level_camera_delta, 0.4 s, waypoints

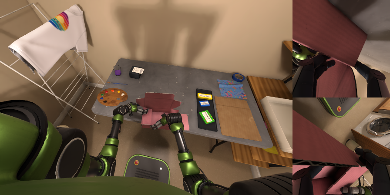R 76 857 312, -63 78 -4, -55 -48 -68, 63, tips 0 -33 143, 12 42 146, -12 52 146. L 0 813 431, 91 40 10, -26 37 89, 32, tips 0 26 144, 12 -24 145, -12 -22 145. Base. Camera 1650, 0 83 56, 100 0 0

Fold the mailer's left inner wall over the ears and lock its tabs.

R499509497497501501509t500488502i500500500m500492500 L505508503502492526506t500505501i500494501m500491501 B500500500
